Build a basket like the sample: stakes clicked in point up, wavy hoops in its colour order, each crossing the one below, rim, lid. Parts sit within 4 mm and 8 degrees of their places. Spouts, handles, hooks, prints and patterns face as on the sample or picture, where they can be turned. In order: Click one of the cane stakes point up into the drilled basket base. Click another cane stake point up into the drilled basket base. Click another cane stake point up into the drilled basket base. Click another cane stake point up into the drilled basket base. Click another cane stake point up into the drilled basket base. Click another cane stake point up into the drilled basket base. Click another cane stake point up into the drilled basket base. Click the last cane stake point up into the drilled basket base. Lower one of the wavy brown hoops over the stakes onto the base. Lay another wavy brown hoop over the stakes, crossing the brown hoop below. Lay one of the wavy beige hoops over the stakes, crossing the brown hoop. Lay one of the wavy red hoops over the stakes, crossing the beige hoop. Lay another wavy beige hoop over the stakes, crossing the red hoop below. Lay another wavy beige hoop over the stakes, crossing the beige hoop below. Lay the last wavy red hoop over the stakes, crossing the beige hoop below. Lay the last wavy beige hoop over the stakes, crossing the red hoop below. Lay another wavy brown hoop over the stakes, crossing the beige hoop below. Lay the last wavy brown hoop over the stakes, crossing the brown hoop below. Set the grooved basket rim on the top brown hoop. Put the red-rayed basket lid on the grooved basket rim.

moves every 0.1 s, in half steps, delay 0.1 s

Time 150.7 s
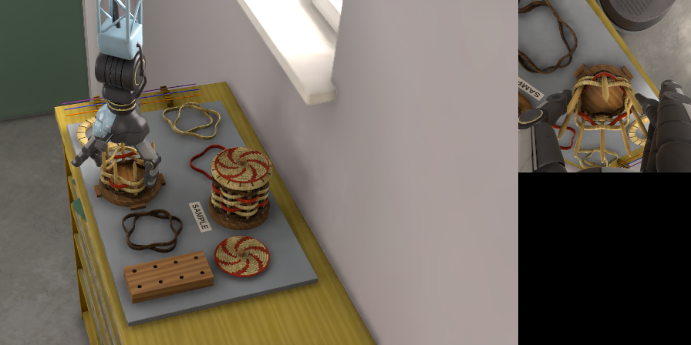C541 R442809603498600504409497542104t500433676i530603673m500561678r470603674e437625590

Rm500501500
Rt500499500m500501500r500497502
R500496500t500495500i500504497m500504500r500502499
R499478498t500492500i500509494m500508500r500511493
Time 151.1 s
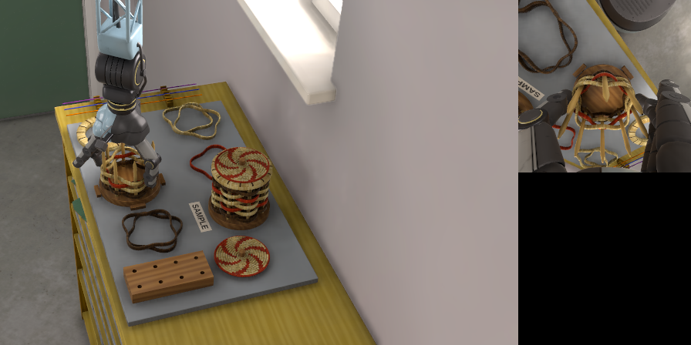C541 R442809603498600504409497542108t500432676i530600675m500563678r470601674e437625590

R499458498t500491500i500515490m500509500r500514490
R501434502t500495500i500521485m500505500r500517488
R503422505500498500500t500499500i500516488r500511491
R513430516500496500500t500502500i500507494r500508494
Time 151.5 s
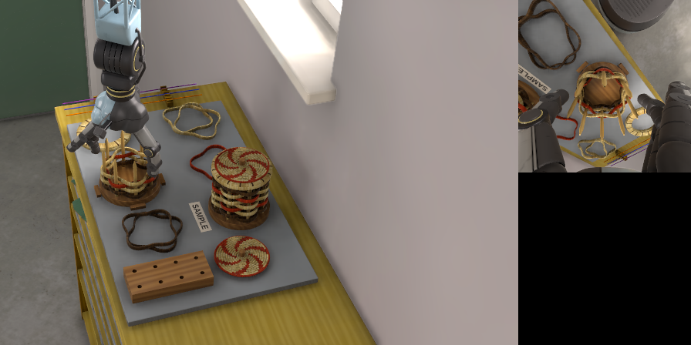C541 R442796604499600504409497541123t500424676i530618663m500570678r470615665e435613585

R521446532501494502500i500506494r500505496
R536466556501494502500t500503500r500505496
R548482574501492502500i500505496r500505496e522510477
R552500586501490502500r500505495
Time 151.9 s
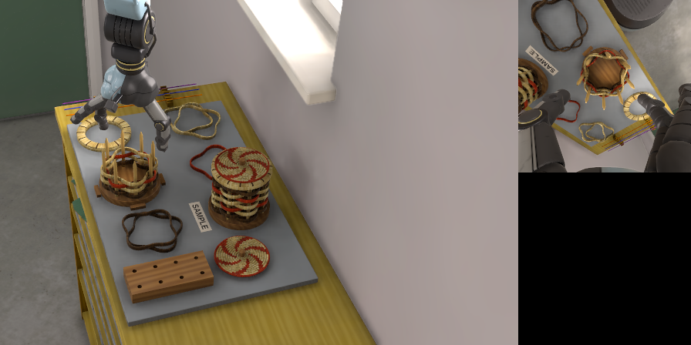C541 R449788614498600504407496536120t500427676i530624657m500570678r470620661e438609578

R555512588503490501500
R554522587503492501500r500505496
R554526585503492501500
R551530584503490501500
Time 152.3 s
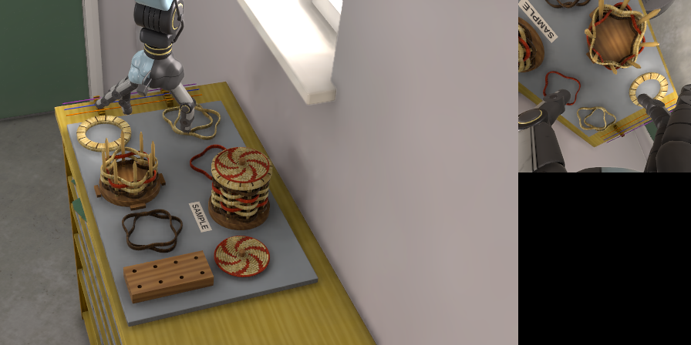C541 R463793636496600505404495529120t500427676i530625657m500570678r470623659e444622578

R553536583503490501500
R552540581504492500500
R549544580504492500500
R547546577504490498500
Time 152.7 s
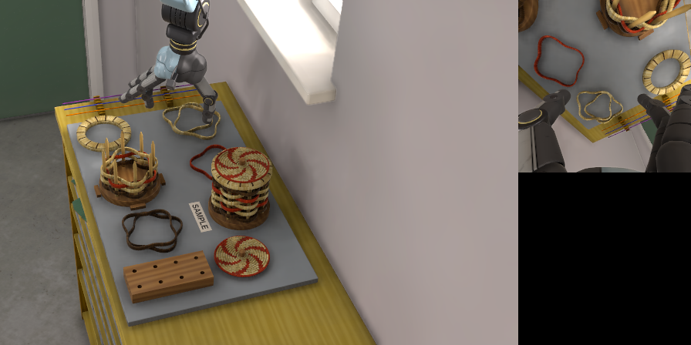C541 R472800651494600506403493523120t500427676i530625657m500570678r470624658e449640581

R543548570502492499500
R530544552502494499500
R518536529504496498500
R508520511504498498500
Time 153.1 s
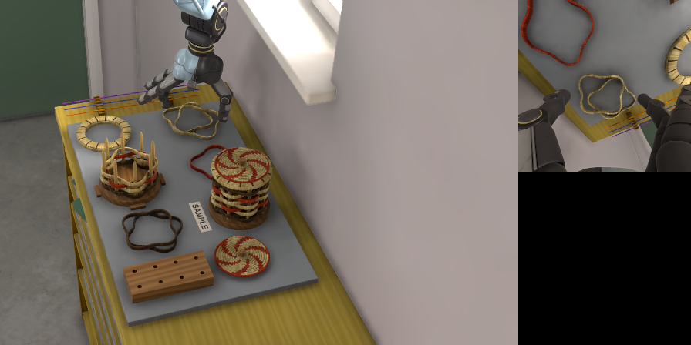C541 R479809662494600506402493518120t500427676i530625657m500570678r470624658e449658585

R502506504
hold
hold
hold
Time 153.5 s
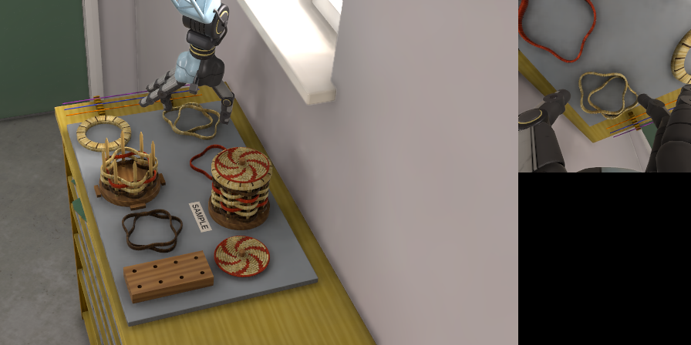C541 R480810663494600507402493518120t500427676i530625657m500570678r470624658e449658585

R501518502500498500500
R502536504498496501500
R499544503
R501536502
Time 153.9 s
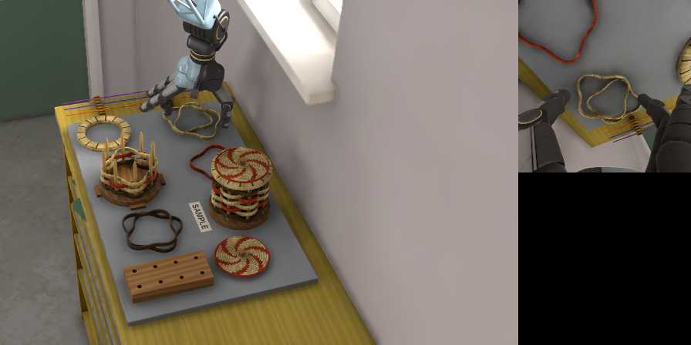C541 R480816663493600506402493516120t500427676i530625657m500570678r470624658e448665587

R499526498
R499518498
hold
R500504500
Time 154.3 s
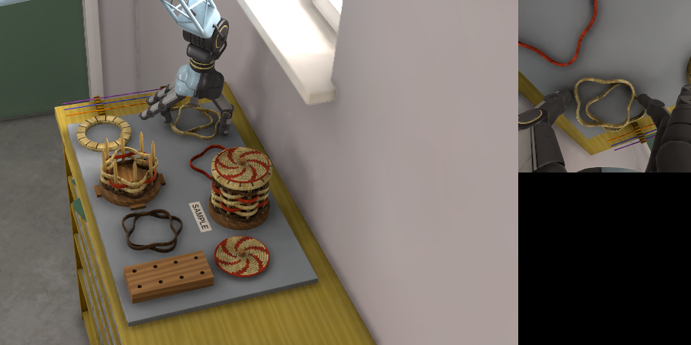C541 R480820663494600506402493516120t500427676i530625657m500570678r470624658e448668588

hold
hold
Rt500503500m500496500r500501499
R503500501t500505500m500494500
Rm500494500
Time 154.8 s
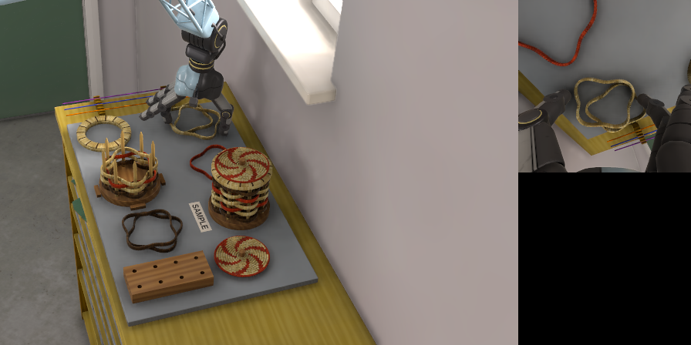C541 R480820663495600506402494516115t500429676i530625657m500567678r470623659e448668588

R500500500m500494500
Rt500503500m500494500
Rt500504500m500494500
Rt500504500m500494500
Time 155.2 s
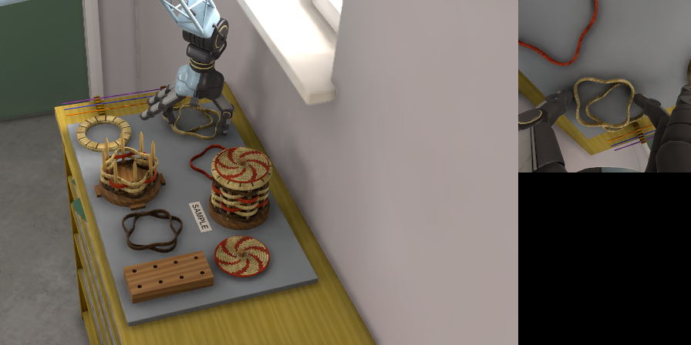C541 R480820663494600506402493516106t500431676i530625657m500561678r470623659e448668587

Rt500505500m500494500
Rt500501501m500497501
Rt500505501i500498501m500492501r500501499
Rt500509501i500495505m500486500r500497503
Rt500511501i500493506m500483500r500493506
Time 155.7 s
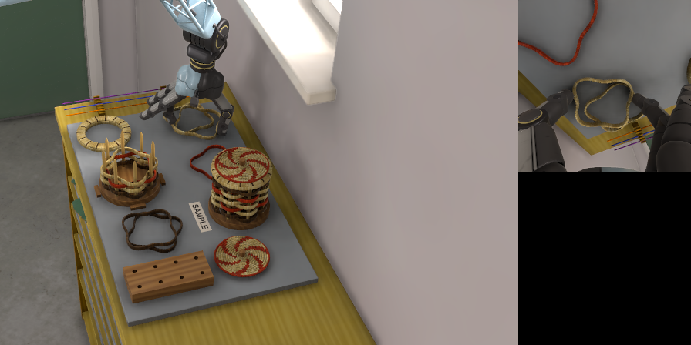C541 R480820663494600506402493516102t500433676i530623658m500559678r470622659e448668587

Ri500492506r500491507
Rt500513500i500492506m500482499r500491507
Ri500492506r500493505
Ri500492505r500494504
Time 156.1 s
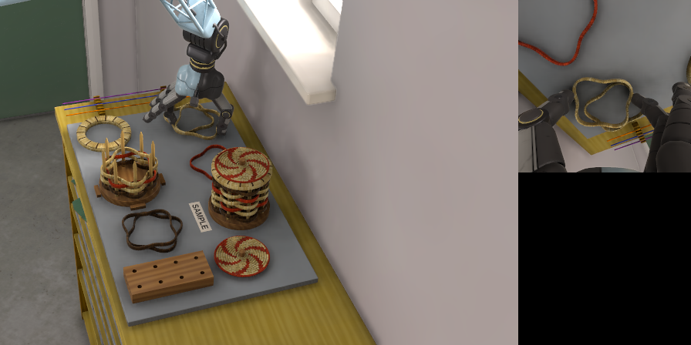C541 R480820663494600506402493516100t500434676i530614666m500558678r470613667e448668587

Ri500492505r500497502
R500498500i500492505r500496502
R500482500t500512501i500492505r500496502
R499460498500498500500
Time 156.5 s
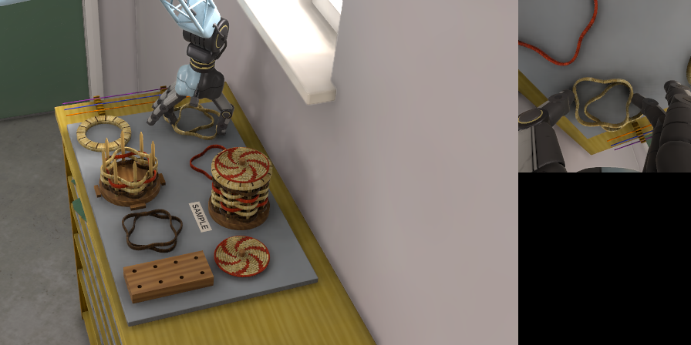C541 R480819663494600506402493516099t500435676i530604672m500557678r470606671e448667587

R495436491500494500500t500512500m500483499r500495503
R489422479499488498500t500510499m500489499r500495503
R479418459498484496500t500495499i500525482m500504498r500521485
R473438453497486499500t500496500m500503493
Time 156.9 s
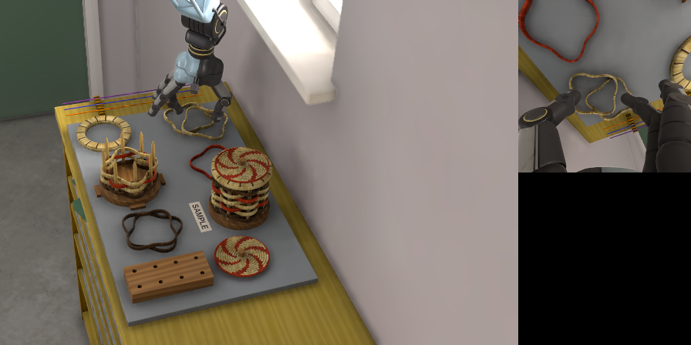C541 R478805660495600506401495510064t500448676i530600674m500536677r470602673e449649584

R483470473498492501500t500499500m500504493
R496496493498498501500t500505500m500499493
R501504502t500505500m500497493
Rt500505500m500496493
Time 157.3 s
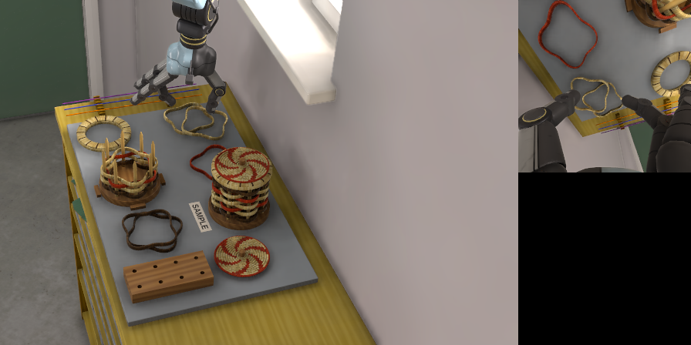C541 R476800655496600505400495505069t500447676i530624657m500539668r470624658e449644582

Rt500505498m500496493
Rt500505496m500496495
Rt500505495m500496498
Rt500505493m500496500
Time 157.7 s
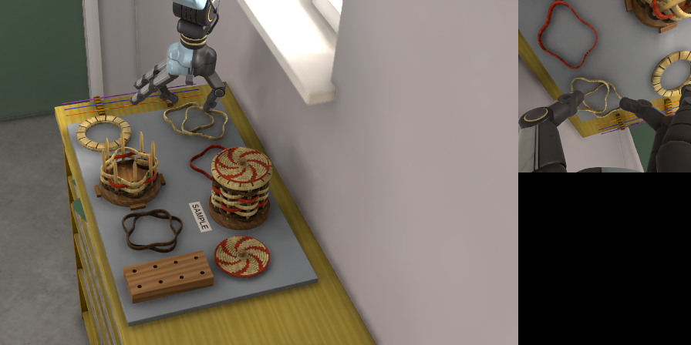C541 R475800655495600505400495505057t500453673i530625657m500533660r470624657e449644582

Rt500505492m500500503
Rt500500498m500509510
Rt500495505m500509512
Rt500491510m500510512
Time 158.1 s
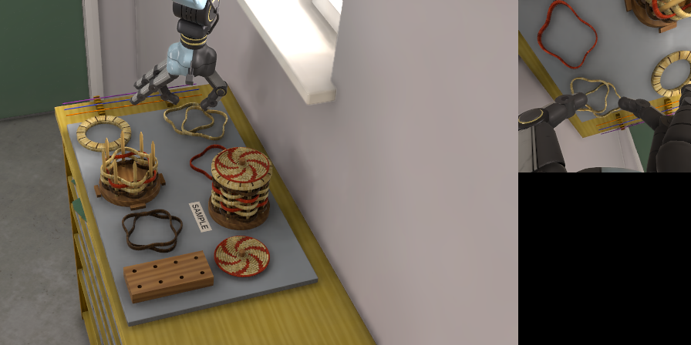C541 R475800655495600505400495505059t500457668i530625657m500539669r470624657e449644582

Rt500490507m500511508
Rt500490504m500513505
Rt500489501m500513502
Rt500489500m500513501
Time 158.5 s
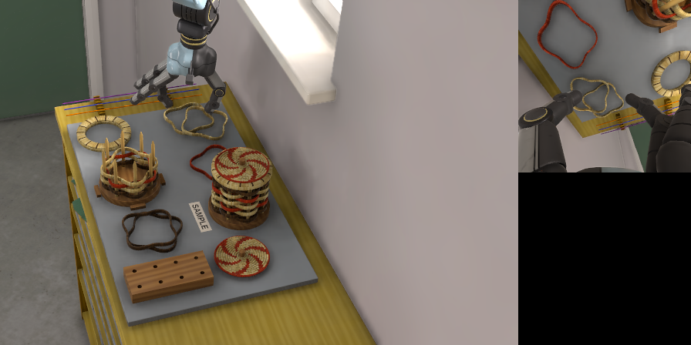C541 R475800655495600505400495505083t500445676i530625657m500552678r470624657e449644582

Rt500489500m500512500
Rt500489500m500512500
Rt500490500m500509500
hold
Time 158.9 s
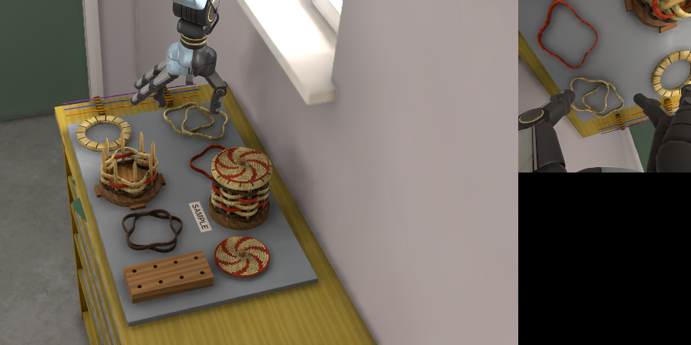C541 R475800655495600505400495505114t500431676i530625657m500568678r470624657e449644582

hold
hold
hold
hold
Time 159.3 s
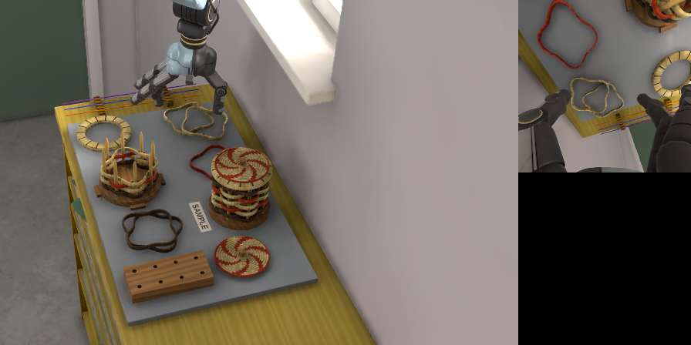C541 R475800655495600505400495505119t500427676i530625657m500570678r470624657e449644582

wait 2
R500482500496490500500t500499500m500502500
R501464502491478500500t500495500m500505500
R504454507488470499500t500492500m500508500
R505454509487468500500t500492500m500510499
